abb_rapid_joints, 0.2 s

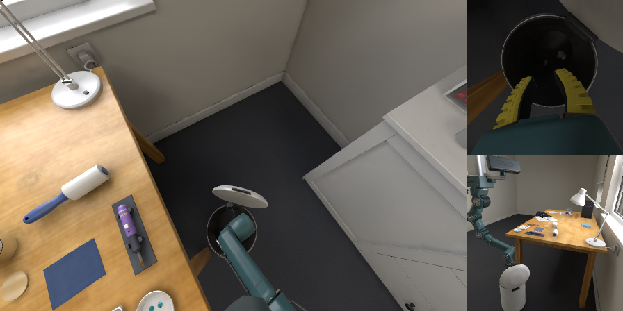R joints -1 -34 41 62 8 -64 1, 241 -24 408, 8 13 -99, -4 -99 -13, 38. Torso joints 187. Base. Camera 244 -34 1278, 29 -22 -93, -61 -79 0
MoveAbsJ [-1.5,-34.2,40.7,62.3,8.1,-64.1,0.8], vmax, fine, tool0;
g_MoveTo 37.9;
Set_torso [187.1];
Set_base [0.0,0.0,0.0];

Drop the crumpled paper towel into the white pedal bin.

MoveAbsJ [-1.5,-36.4,42.5,64.8,8.0,-66.3,1.1], vmax, fine, tool0;
g_MoveTo 53.0;
